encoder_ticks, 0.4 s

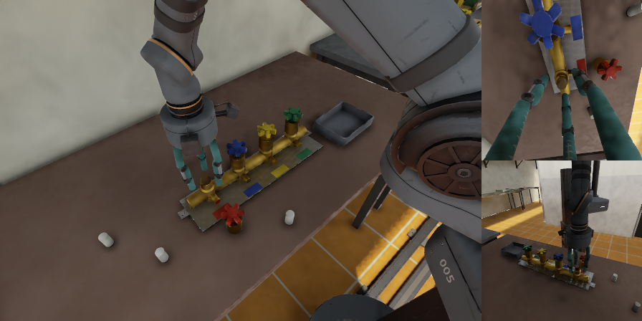R joints 38 -9 45 106 -9 34 -111, 511 -272 87, 0 0 -100, -96 28 1, 58. Torso joints 816. Base. Camera 364 92 552, 10 -67 -74, -99 -9 -6
2475,1944,2565,3249,1950,2435,787,58,816,0,0,2048

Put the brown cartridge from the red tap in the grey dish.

2475,1944,2564,3252,1951,2430,788,18,816,0,0,2048
